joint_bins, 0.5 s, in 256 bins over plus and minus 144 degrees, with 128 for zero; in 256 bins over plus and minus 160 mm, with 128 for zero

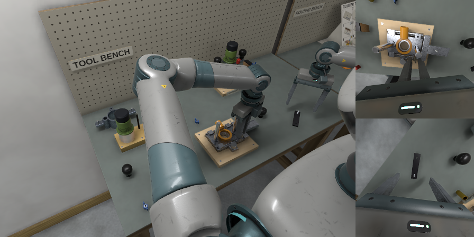R joints 105 87 -113 112 -92 83 -100, 441 -558 62, -1 0 -100, 82 58 -1, 104. L joints 98 -11 -103 95 96 -74 -62, 440 -203 74, 0 -2 -100, 25 -97 2, 20. Torso joints 700. Base. Camera 38 309 761, 61 -34 -71, -49 -87 0

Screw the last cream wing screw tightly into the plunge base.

128 128 128 128 128 128 128 208 128 128 128 128 128 128 128 39 128 128 128 128
